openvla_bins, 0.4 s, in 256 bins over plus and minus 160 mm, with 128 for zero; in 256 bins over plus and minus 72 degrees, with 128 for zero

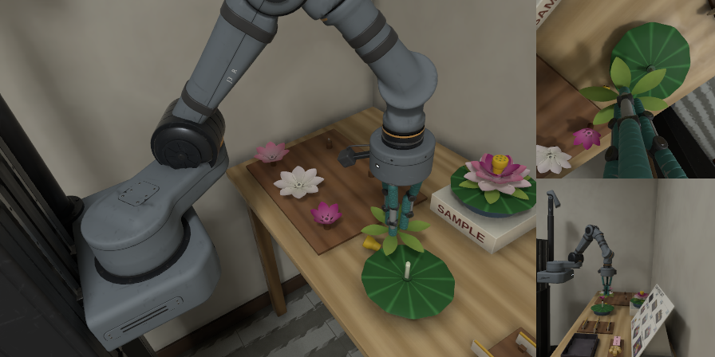R 243 87 749, 15 76 63, 50 49 -72, 16. Base. Camera 699, -15 -77 -62

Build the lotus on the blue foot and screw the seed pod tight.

137 161 102 128 128 128 31 128 128 128
